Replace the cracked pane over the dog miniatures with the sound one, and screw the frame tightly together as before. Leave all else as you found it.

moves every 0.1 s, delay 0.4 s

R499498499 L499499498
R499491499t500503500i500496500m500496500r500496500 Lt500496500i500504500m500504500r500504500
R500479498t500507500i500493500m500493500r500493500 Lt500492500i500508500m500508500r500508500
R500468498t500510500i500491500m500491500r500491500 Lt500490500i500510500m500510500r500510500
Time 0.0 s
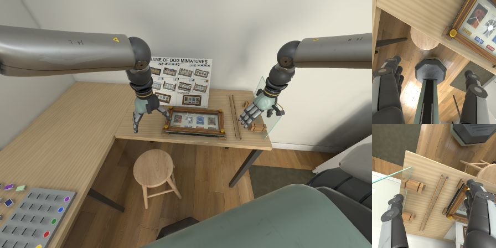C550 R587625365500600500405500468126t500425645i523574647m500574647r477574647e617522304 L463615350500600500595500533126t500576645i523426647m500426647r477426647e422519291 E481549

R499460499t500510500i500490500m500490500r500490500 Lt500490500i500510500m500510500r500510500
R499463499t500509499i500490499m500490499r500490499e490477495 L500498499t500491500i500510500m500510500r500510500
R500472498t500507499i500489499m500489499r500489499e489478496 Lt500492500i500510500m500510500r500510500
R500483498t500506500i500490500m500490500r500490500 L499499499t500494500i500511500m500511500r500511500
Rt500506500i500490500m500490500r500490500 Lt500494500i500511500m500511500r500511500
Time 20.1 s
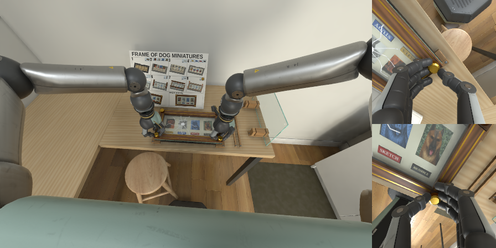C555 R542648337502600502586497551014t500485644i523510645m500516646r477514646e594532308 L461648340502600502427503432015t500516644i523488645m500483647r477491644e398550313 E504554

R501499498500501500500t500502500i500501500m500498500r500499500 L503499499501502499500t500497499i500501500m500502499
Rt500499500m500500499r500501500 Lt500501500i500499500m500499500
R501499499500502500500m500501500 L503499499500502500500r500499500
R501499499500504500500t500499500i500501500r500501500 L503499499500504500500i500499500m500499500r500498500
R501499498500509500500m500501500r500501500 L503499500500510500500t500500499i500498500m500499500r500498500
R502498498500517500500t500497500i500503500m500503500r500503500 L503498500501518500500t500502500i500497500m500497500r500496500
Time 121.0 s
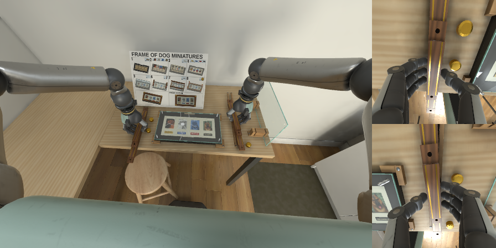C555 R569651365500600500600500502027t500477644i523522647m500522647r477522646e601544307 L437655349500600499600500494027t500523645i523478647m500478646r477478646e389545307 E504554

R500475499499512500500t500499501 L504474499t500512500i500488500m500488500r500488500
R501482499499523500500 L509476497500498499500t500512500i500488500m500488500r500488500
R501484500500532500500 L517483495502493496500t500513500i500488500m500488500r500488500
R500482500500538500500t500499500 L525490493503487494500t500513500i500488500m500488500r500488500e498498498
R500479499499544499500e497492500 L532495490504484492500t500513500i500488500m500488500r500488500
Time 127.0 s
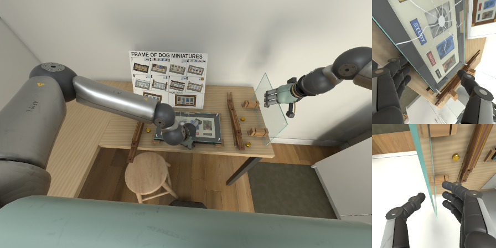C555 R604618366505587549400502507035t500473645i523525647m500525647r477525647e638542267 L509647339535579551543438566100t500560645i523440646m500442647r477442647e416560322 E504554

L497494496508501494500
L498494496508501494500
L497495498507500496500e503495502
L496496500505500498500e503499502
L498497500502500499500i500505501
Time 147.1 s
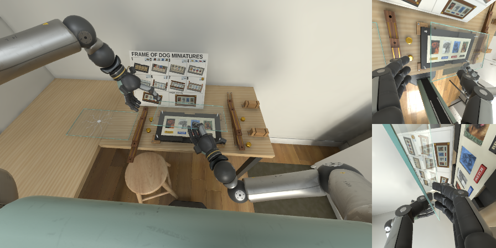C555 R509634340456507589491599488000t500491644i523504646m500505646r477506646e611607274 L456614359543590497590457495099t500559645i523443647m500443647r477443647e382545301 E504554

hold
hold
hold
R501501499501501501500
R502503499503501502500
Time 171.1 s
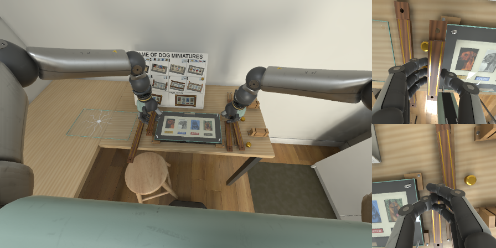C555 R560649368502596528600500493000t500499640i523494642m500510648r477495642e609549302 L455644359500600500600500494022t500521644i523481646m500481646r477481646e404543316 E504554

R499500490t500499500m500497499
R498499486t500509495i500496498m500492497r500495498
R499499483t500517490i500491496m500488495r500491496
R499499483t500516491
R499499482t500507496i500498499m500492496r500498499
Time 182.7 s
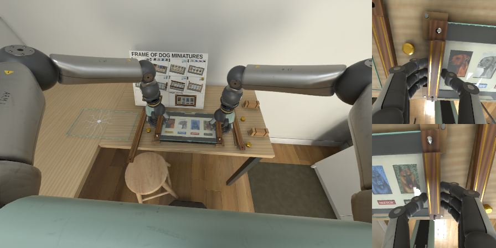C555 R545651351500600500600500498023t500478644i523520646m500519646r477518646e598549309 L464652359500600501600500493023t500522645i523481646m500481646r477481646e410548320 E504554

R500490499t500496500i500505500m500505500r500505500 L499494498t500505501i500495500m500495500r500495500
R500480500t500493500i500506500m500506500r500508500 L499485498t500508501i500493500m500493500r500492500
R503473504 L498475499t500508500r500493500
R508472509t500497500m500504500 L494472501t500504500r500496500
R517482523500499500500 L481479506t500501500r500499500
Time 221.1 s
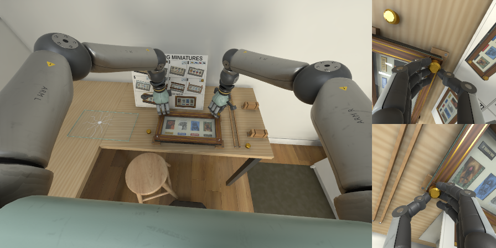C555 R545650376497600498411497455015t500485644i523513646m500518647r477511645e579555315 L468650379501600497493503600013t500516644i523485646m500486646r477489644e431545324 E504554

R503498498500555500500e502501498 L497499495501555500500t500491497i500506498r500501500e496502499
R502497497500555500500t500508497i500497499m500491497e501500501 L496499496501555500500e497502499
R502498497499555500500t500507498m500493498r500501501e500499500 L495499497500555500500e498498500
R501498497500555500500t500506498i500499499m500494498r500502500e498499501 L495499498500555500500e496499499
R500498497500555500500t500506498r500502500e497501501 L495499500500555500500t500493498e498497499
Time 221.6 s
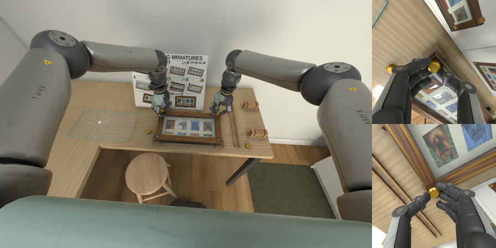C555 R547650376497600502417497555014t500484644i523513646m500516647r477511645e583555314 L467650376497600498583503556012t500515644i523485646m500486646r477489644e430543324 E504554

R500498497500555500500t500505498i500500499m500496498r500502500 L496499501500555500500t500492497
R499498497500552500500m500496499 L497499501500551500500t500494498i500506498r500499500
R498498498500532500500t500508497i500499500 L498498500500532500500t500496499i500505499m500504499r500498501
R499498499500511500500t500511496i500497500m500495499r500498500 L500499500500511500500i500506498m500505498
R499498500t500513495i500497499m500495498 Lt500495498m500506498r500500501
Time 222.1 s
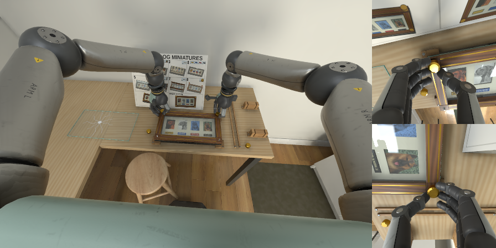C555 R548649374501600503516497599015t500482645i523513646m500515647r477512645e586555313 L464650376497600501585503447012t500515644i523485646m500485647r477489644e427540323 E504554

Rt500512495 L501499499t500494498
Rt500508497i500498499m500496499 Lt500496499i500504499m500504499
Rt500502499i500499500m500499500r500501500 Lt500499500i500502500m500501500
R499498501500499500500t500499500i500501500m500501500 Lt500501500i500499500m500499500r500499500
R499499501500498500500r500502500 L501499499500498500500r500498500
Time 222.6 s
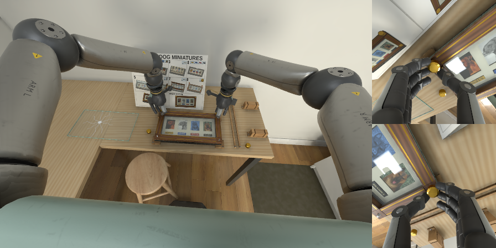C555 R548649374502600503544497590014t500483645i523512646m500515647r477511645e586557313 L464650377497600502566503425013t500515644i523485647m500485647r477488646e428538323 E504554

R499499500500496501500t500500499i500502500m500501500r500502500 L501499499500496500500t500501500i500499500
R499498500501490501500t500500499m500502500r500502500 L501498498500490500500t500501500m500499500r500498500
R499497500501482500500t500498499i500504500m500504500r500504500 L501498498500482500500t500504500i500497500m500497500r500496500
R500497501500466500500t500494500i500508501m500508500r500508501e494491502 L503497498500466500500t500508500i500493499m500493499r500492500
R500497502500452500500t500493500i500508501r500509501 L503497497500452500500m500492498r500491500
R500498502501446500500t500495500i500506501 L504499497500446500500t500506500i500496500m500495499r500493501
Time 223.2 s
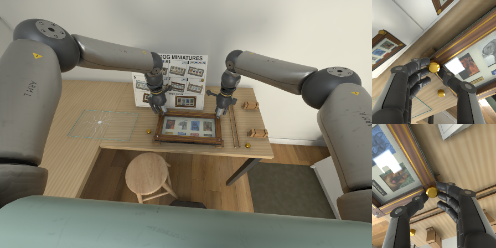C555 R548649374501600503540497592018t500479645i523514646m500516647r477513645e585557313 L464650377497600502570503429016t500517644i523483647m500483647r477487646e428538323 E504554

R499500501501445501500t500499500i500504500e493488503 L504499499500445500500m500499500
R498500501500445501500t500501500 L505499500500445500500
R498499501501445500500r500501501 L505499500500445500500r500499500
R497500500501444500500r500501500 L504500500500445500500
R496499500500444500500r500501500 L503499503500445501500
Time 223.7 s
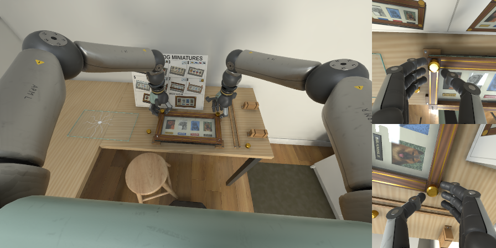C555 R548649376499600503463497593033t500473645i523522647m500523647r477522646e585553313 L466650376497600499600503499032t500524645i523476646m500475646r477478646e427543324 E504554

R497499499500446500500 L502499503500445501500e509510501
R497499499501445501500 L502499503500445500500e507503501
R497499498501445501500e489500502 L500498504500446500500
R496498498501446501500e490505503 L499498503500446500500e503505501
R497500496501446500500e490506502 L498500502500445500500e501504500
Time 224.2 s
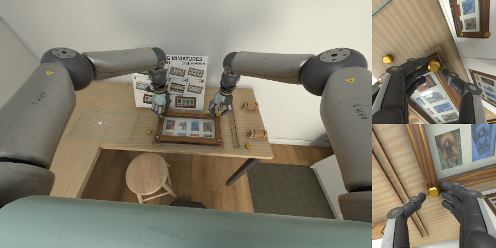C555 R546650377497600500401497514032t500474645i523524646m500524647r477524646e580547315 L468650377498600497551504586032t500526645i523476647m500476646r477477646e428552324 E504554

R498499496501445500500e491504502 L498499504500444500500e502503500
R498499495500445500500e492504502 L497500502500445500500e501504501
R498499495500444501500e492502502 L496499501500445500500e498501501
R499500495501444501500e494500501 L495499500500445500500e496502499
R501499495501445501500e497500501 L495499500500445500500e496502500
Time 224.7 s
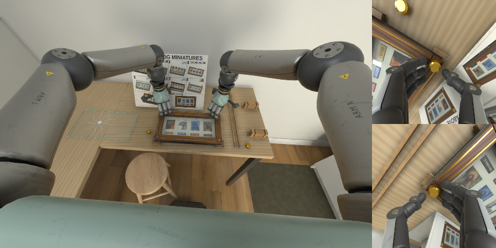C555 R544648376498600498438497422032t500474645i523524646m500524647r477524646e576545315 L468649380502600497451503587032t500526645i523476647m500476646r477476646e428552324 E504554

R502499495501446500500e499502500 L495499498500445500500e496502500
R502499495501445500500e500502500 L496499498500445500500e496503498
R502499495501445501500e500500500 L496499497500445500500e496503500
R503499497501446501500e501499500 L496499495500446500500e495504499
R504499497501445500500e502500500 L497499495500445500500e497500498
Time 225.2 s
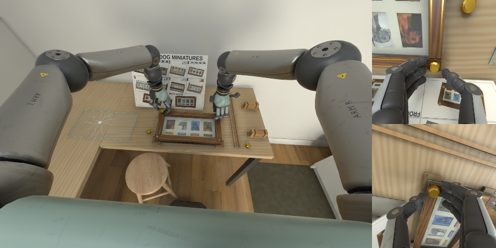C555 R544649374501600497537496407032t500474645i523524646m500524647r477524646e575544316 L466649381503600500400503500032t500526645i523476647m500476646r477476646e425553323 E504554

R503499497501445500500e503501500 L498499494500445500500e499497499
R504499498501445501500 L499499494500445500500e501500500
R504500499500445501500e499494500 L499500494500445500500e501507501
R503501500500445501500 L501501494500445500500e503511500
R502501500501449501500 L501501494500448500500e504513501
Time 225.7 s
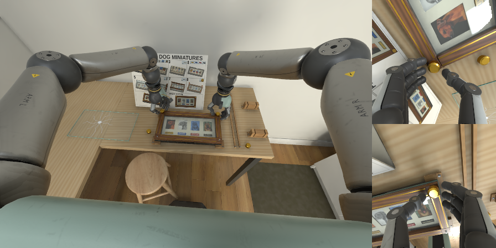C555 R545649373504600500599496486032t500474645i523524646m500524647r477524646e577543315 L463649380502600503449503414032t500526645i523476647m500476646r477476646e421553322 E504554

R502500499501469500500 L501500496500468500500e504507500
R501499499500489500500 Le505503502
hold
L500499499500500500500
Rt500502500i500499500m500498500r500499500 Lt500499500i500502500m500501500r500501500
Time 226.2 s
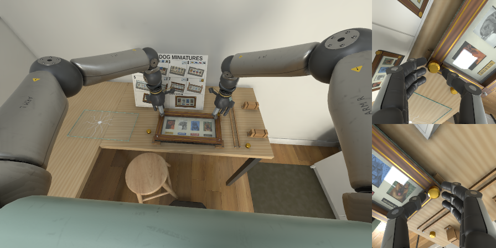C555 R547649373502600503567497574032t500474645i523524646m500524647r477524646e578538314 L463650377498600503544503410032t500526645i523476647m500476646r477476646e420556322 E504554

R501499498500501500500t500505500i500495500m500494500r500495500 Lt500495500i500505500m500505500r500504500
Rt500505500 L500499498500501500500t500492500i500505500
R500499499500501500500t500505500i500495500m500494500r500495500 Lt500496500i500505500m500504500r500504500
R500499499500502500500t500505500i500495500m500495500r500495500 L500499499500502500500t500496500i500505500m500504500r500504500
R500500499500502500500t500505500i500495500r500495500 Lt500496500i500504500m500504500r500504500
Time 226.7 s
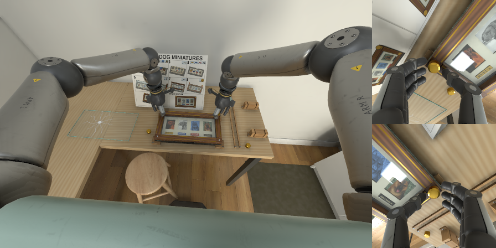C555 R547649373502600502564497577030t500475645i523524646m500523647r477524646e577538314 L463650377498600503547503412031t500525645i523477647m500476646r477477646e420557322 E504554

R500500498501503500500t500502499i500500499m500498499r500500499 L500499499500503500500i500503500m500504500r500504500
R499499498500509500500t500504498i500500499m500497498r500500499 L500499499500509500500m500501500r500501500
R499499498500518500500t500505498i500500499m500495498r500500499 L500499500500518500500t500495498i500503499m500502499r500501499
R498499499500533499500 L500499502500534500500t500494497i500504498m500503498r500501499
R497499499500547499500t500505499i500498500m500495499r500498500 L500499503501548500500t500493497i500506498m500505498r500504499
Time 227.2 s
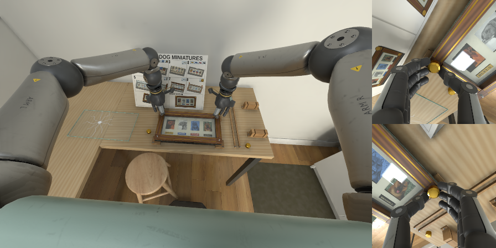C555 R547649373502600502566497575018t500481645i523516646m500517647r477516646e577538314 L463650377498600503545503411018t500518645i523484647m500483647r477483646e420557322 E504554

R496499499500554500500t500506498m500495499 L501498504501554499500e505488503
R497498500500556500500t500507498i500497500m500494499r500497500 L502498504500555500500t500493498i500506499m500506499e510487503
R498498502499556499500t500507497i500497499m500493497 L503498503500555500500t500492497i500507498r500502499e511489503
R498499502499556499500t500508497m500492497r500498499 L504498503500555500500t500491497m500507499
R499498503500555499500t500510496i500497499m500491497r500497499 L505499502500555500500m500507498r500502500
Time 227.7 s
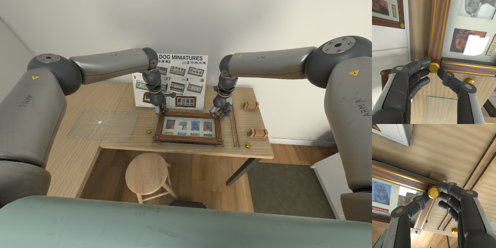C555 R546649373503600501597497526016t500483644i523515645m500516647r477515645e578542315 L463650379500600503487503401015t500515644i523485646m500483646r477486645e420555322 E504554

R500498503500555499500t500509497m500490497 L506499501500555500500
R501498503500556499500e493509501 L506498499500555500500e515489503
R502498503500556499500i500497499e493503502 L506498498500555500500e514491503
R502498503500555499500e494503501 L506499497500555500500m500505498e513500503
R503498503500556500500e496505501 L506499496500555500500t500492497i500505498r500499500e510503501
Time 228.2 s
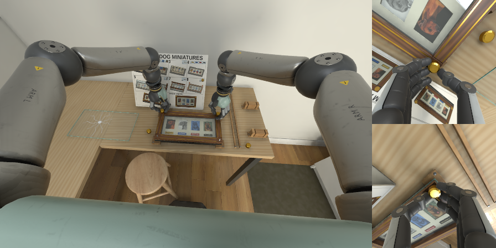C555 R544649373502600497570496429014t500484644i523514645m500517647r477512645e578550315 L465650381503600501407503462014t500515644i523486647m500484647r477489645e424548323 E504554

R504498502500556500500e499505500 L505499495500555500500e509502501
R504498502499555499500e497504499 L504499494500555500500t500493497e511502502
R504498501499555499500e498505501 L503499493500555500500r500499500e510503502
R504498500500555500500e503503499 L502498493500555500500e506502500
R505498500500555500500i500495499m500489496e504504499 L501499493500555500500e507501500
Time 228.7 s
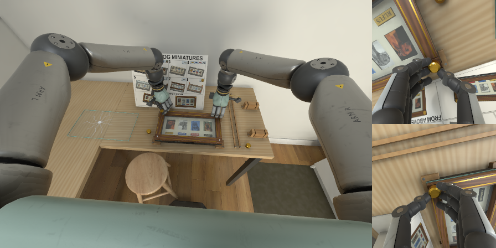C555 R544650375499600497473497404014t500485644i523514645m500517647r477511644e577553315 L467650381503600498421503561014t500516644i523486647m500485646r477489645e430545324 E504554

R505498499499556500500t500506498i500496499m500490497e503503499 L500499493501555500500t500490497i500506498r500501500e505501500
R504498498499555500500t500507497m500489496e502500499 L499498493501554500500e502502499
R503498498500555499500e503499500 L498498494500555500500i500507498e500500501
R503498497500555499500e503500499 L497499494500555500500t500492497e501499500
R503498497500554500500e502501499 L496499495501554500500t500494498i500506498r500499500e499500499
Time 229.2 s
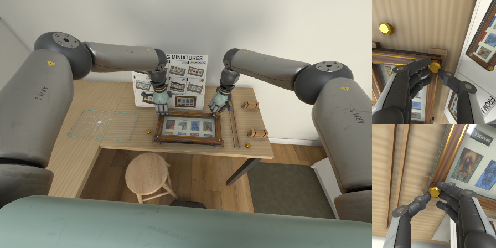C555 R545649377497600499403496475014t500485644i523514646m500517647r477511644e580555314 L468650378500600496514504599013t500516644i523486647m500485646r477488645e432544324 E504554

R502498497499555500500e501502500 L495498496501554500500t500496498i500505498m500503499e498502501
R501498496499555500500t500506498i500498499m500492497r500501500e500501499 L495498498500555500500t500497499m500502500r500498501e496500500
R500498496500555500500t500508497i500497499m500492497r500500501e499499499 L495499499500555500500t500498499i500505498m500501500r500498501e497501499
R499498496500555500500t500509497m500491497r500499500e498500500 L495499500500555500500i500506498
R499498496500555500500t500510497i500497499e497507502 L496499501500555500500i500505498
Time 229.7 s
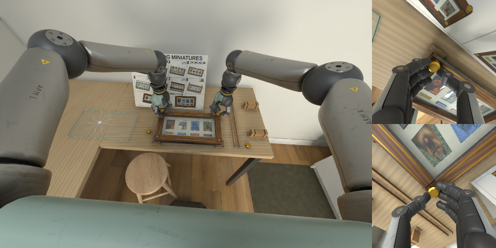C555 R547650376498600502430497571014t500484644i523513646m500516647r477511644e584554314 L467650376497600499593503538012t500515644i523485647m500485646r477489645e429543324 E504554

R499498497500552500500e496510502 L497499501501552500500
R499498499500532500500t500510497 L498498501500532500500i500506498
Rt500509497i500498499m500493498 L500498500500511500500t500497499m500503499
R499498501501502500500t500508497r500501500 L501499499t500496499
Rt500507498i500499500m500494498
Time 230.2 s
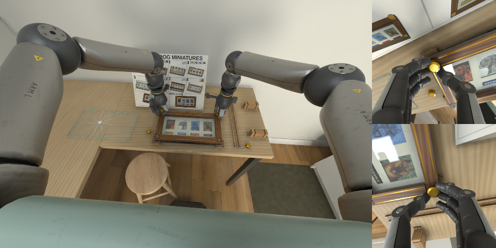C555 R548649374501600503526497597014t500483644i523513645m500515647r477510645e585555313 L464650377497600502579503439013t500515644i523484647m500484647r477487646e428540323 E504554

Rr500502501
Rt500505499i500499500m500496499 Lt500497499i500505498m500502499
Rt500502499i500500499m500499499r500499500 Lt500499500i500502500m500501500
R500499501501499501500t500500499m500501500r500499500 L501499499500499499500t500501500i500499500m500499500
R500499501501498501500i500501500r500500499 L501499499500498499500r500499500
R499499500500496500500t500500499m500501500 L501499499500497500500t500501500i500499500m500499500r500498500
R499498500500490500500i500502501m500502500r500502500 L501498499500491500500t500502500m500499500r500498500
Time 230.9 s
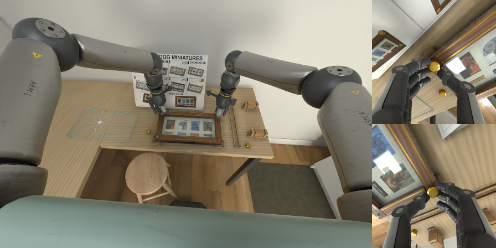C555 R548650374502600502544497590015t500483645i523513646m500515647r477512645e585557313 L463650377497600502567504426013t500515644i523484647m500484647r477487646e428537323 E504554

R500497501500482500500t500498500i500504500m500503500r500504500 L502498498500482500500t500504500i500497500m500497500r500496500
R500497501501467500500t500495500i500508500m500508500r500508501 L502498497500466500500t500508499i500494499m500493499r500492500
R500498501501452500500t500493499i500508500r500510501 L504497497500452500500t500508500i500494499m500492499r500492500
R500499502500446500500t500495500i500506501e492488504 L504498498500447500500m500495499
R499499502500445501500t500498500i500504501r500505501 L504499499500446501500m500499500
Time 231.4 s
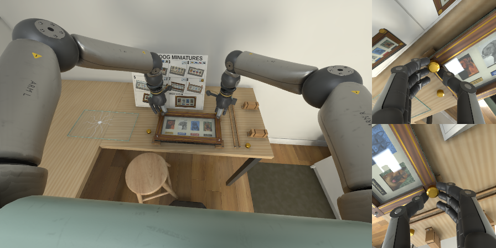C555 R548649374501600503537497593019t500480645i523514646m500516647r477512645e585556313 L464650377498600502572503431017t500517645i523482647m500482647r477486646e428538323 E504554

R498498501500445501500r500503501 L504499499499445500500
R498498501501446500500t500501500m500500499 L505498501500445500500r500499500
R498500500501445500500e486488504 L504500501500445501500
R497500500500445501500 L504500502500446500500
R496499500500445501500 L502500503500445500500e508508502
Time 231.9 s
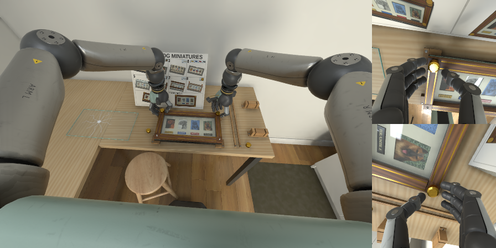C555 R547647376498600503453497588033t500473645i523523646m500524647r477522646e584549314 L466648376497600499600503509033t500525645i523476646m500475646r477477646e427543323 E504554

R496500499501445500500e487500503 L500500502500445500500
R497499498501446501500e491504502 L501497504500446500500e506504501
R497500497501445501500e491505502 L499499503500445500500e504502501
R497499497501445500500e490504502 L499499503500445500500e503503500
R497498496501445500500e491504502 L497499503500444500500e501503501
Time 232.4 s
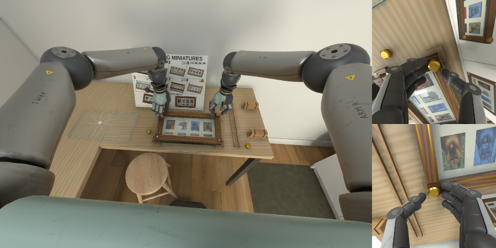C555 R546649377497600500400497504032t500474645i523523647m500524646r477524647e578544315 L468650378499600497541504591032t500525645i523476646m500476646r477476646e429551324 E504554

R498499495501445501500e493503501 L496499502500445500500
R499500495501444501500e493503501 L496499502500445500500e498503501
R499500495501445500500e493502501 L496499500500445500500e497502501
R500499495501445500500e495500501 L496499500500445500500e496502499
R501498495501445500500e497500500 L495499499500445500500e496504498
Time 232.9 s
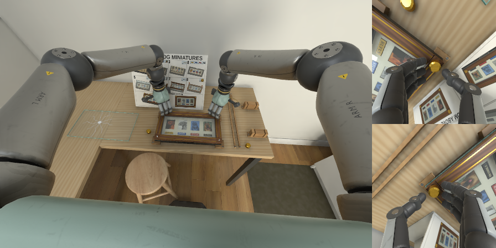C555 R544648376498600497446497416032t500474645i523524647m500524646r477524647e575545315 L468649380502600497442504581032t500525645i523476646m500476646r477476646e428552324 E504554

R502499495501445501500e499501500 L495499497500445500500e495503500
R503499496500446501500e500499500 L495499496500445500500e496500500
R503499496501445500500e501501500 L496499496500445500500e497501500
R503498497501444501500e503501500 L497499495500445500500e497500499
R504499497500445501500e504500499 L498499494500445500500e500501499
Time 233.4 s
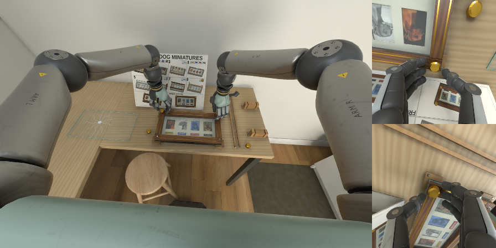C555 R544649374502600497547497412032t500474645i523524647m500524646r477524647e575544315 L465649381503600501401503490032t500525645i523476646m500476646r477476646e424553323 E504554

R504500498501445500500e501498500 L499499494500444500500e500501499
R503501499501445501500 L500500494500445500500e502504499
R503501499501445501500 L501501494500445500500
R503500500501449500500 L501501494500449500500
R502500500500469500500 L501500496500468500500
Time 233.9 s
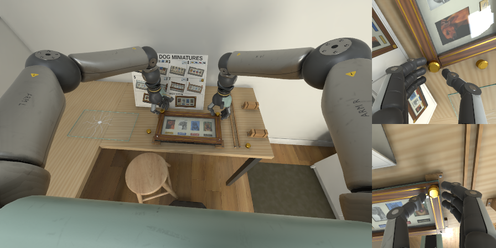C555 R546649373503600499600497497032t500474645i523524647m500524646r477524647e578543315 L463649380501600503459503409032t500525645i523476646m500476646r477476646e420553322 E504554

R501500499500489500500
hold
hold
hold
Rt500501500i500498500m500499500r500498500 Lt500499500i500501500m500501500
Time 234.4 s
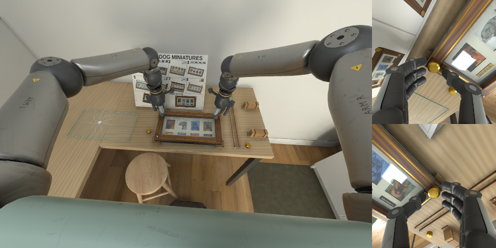C555 R547649374502600503565496576032t500474645i523524647m500524646r477524647e577537314 L463650377498600503546503411032t500525645i523476646m500476646r477476646e420557322 E504554

R501500499500501500500t500505500i500495500m500495500r500495500 L500499499500501500500t500496500i500505500m500504500r500504500
Rm500492500 Lm500508500r500507500
R501500499500501500500i500495500m500496500r500495500 L500499499500501500500t500496500i500505500m500504500r500504500
R500500498500502500500t500505500i500495500m500496500r500495500 L500499499500502500500t500496500i500505500m500504500r500504500
R500500498500504500500t500505500i500496500m500496500r500496500 L500499499500504500500t500496500i500505500m500504500r500504500
R500500499500509500500t500505500i500497500m500500501r500497500 L500499499500509500500t500496500
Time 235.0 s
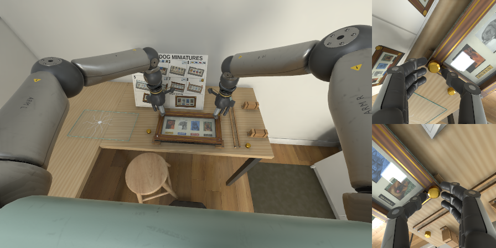C555 R547649374502600502564497576028t500476645i523521647m500521646r477521647e577537314 L463650377498600503546503411028t500524645i523478646m500478646r477478646e420557322 E504554

R499500499500517500500t500501500i500499500m500499500r500499500 L500499500500517500500t500499500i500500499m500499500r500499500
R498500498500534499500t500504498i500498499m500497498r500498499 L499499501500533500500t500497499i500501499m500501499r500499500e504493502
R497500499500548499500t500507496i500496498m500494497r500496498 L500499503500548500500t500493497i500504498m500504498r500502499
R497499500500554499500t500509496i500495498m500494497r500496498 L501499504500554500500t500491496i500505498m500505498r500504498
R497499501500555499500t500509497i500495499m500493498r500496499 L501499504500555499500r500504499e507491503
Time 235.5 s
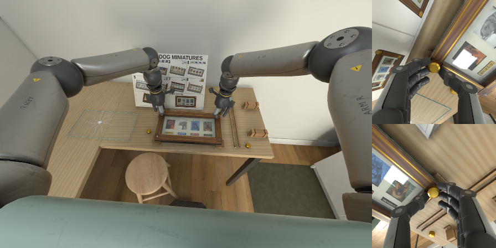C555 R547649373502600502572497569019t500482645i523515647m500518647r477515647e577538314 L463650378498600503536503407018t500518645i523484647m500483647r477485646e420556322 E504554

R497498502500556499500i500496499 L503499503500555499500t500492497i500505499m500506498r500503499e509489503
R498498502500556499500 L504499503501555500500m500506499r500502500
R499498503500556499500 L505499502501555500500
R500498504500556499500t500507498 L505499501500555500500e516489503
R501499504500556499500e492509501 L506499500500555500500m500506498
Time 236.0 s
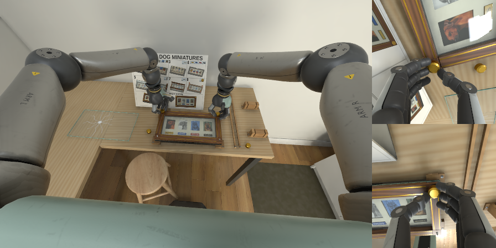C555 R545649373503600499599497485015t500484643i523513646m500517646r477511645e578545315 L463650380502600502447503415015t500516643i523485645m500483646r477487645e421551323 E504554

R502499503500557499500e494507501 L506499499500556500500i500505499e515495503
R503499503500556499500e495505501 L506499497500555500500e511502502
R503499503500556499500 L506499496500554500500e511503502
R503498502499555499500e496504502 L505499495500554500500e512502503
R504498502499556500500t500508497i500494498m500491498r500499500 L505499494501555500500e509503501
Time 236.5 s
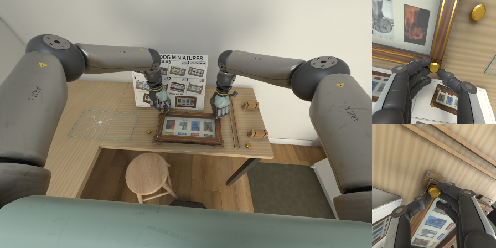C555 R544650374501600497536496407015t500484644i523513646m500517646r477510645e577552315 L466650381504600500400504504015t500516643i523486646m500484646r477488645e427545324 E504554

R502498502500555500500i500497499m500488497e500504500 L504499494501555500500e507504501
R503498501500555499500 L503499493500555500500e508505501
R504498501500555499500e503502499 L502499493500555500500e506502502
R504499500500555500500t500506498i500498499m500493498r500501500e504498499 L501499493500555500500e504500501
R504499499500555500500t500505499r500501501e504498498 L499499493501555500500e501501499
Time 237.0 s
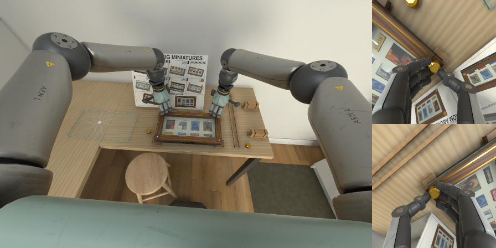C555 R544650376498600497436496423016t500484644i523512646m500518647r477509645e577554315 L468650380502600497453503588014t500516644i523486646m500484646r477488645e431544324 E504554

R504498499500555499500e503502499 L498500494501554500500i500507497m500504499r500501500e500501500
R503498499500555499500t500506498i500498500e502501499 L497500495500554500500e500500500
R503499498500555500500t500505498i500498500r500501500e503501498 L496499495500555500500e499499499
R503499498500555500500t500504498i500499500m500495498e503501498 L495499496500555500500t500493498e497500500
R502498497499555500500t500503499i500501500r500502500e499500499 L495499498500555500500i500508497e496500499
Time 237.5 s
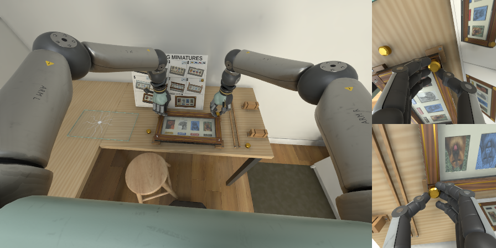C555 R546650376496600500401496517016t500484645i523512646m500518647r477510645e582554314 L468650377499600497553503585012t500515643i523485647m500485646r477488645e431544324 E504554

R501498497499555500500t500503499m500496499e498501502 L495499499501555500500e498500500
R500498496500555500500m500496499e497498502 L495499500501554500500e500496499
R496498494500555500500t500506498i500496499r500499500 L496499501500555500500
R493498495500551500500t500507498 L497499501500552500500
R490498497500532501500t500500501i500499500m500502501r500503501 L500499501500532499500i500509497m500507498
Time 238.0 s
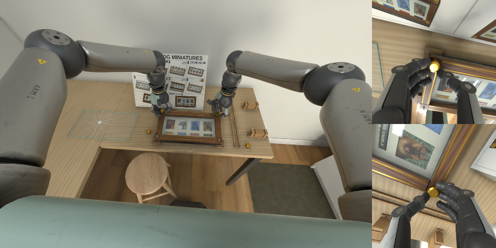C555 R548650376499600503465497594015t500482645i523513646m500516646r477511645e585554313 L466650376497600500600503496012t500514643i523485646m500485646r477489645e428543324 E504554

R492499499500511501500t500498501i500501500m500502501 L501499501500511499500
Rt500498501
Rt500499500
Rt500499500i500501499m500501500r500502500 L502500499t500495498i500508497m500505498
Rt500496500i500504500m500505500r500505500 Lt500498499i500503499m500502499
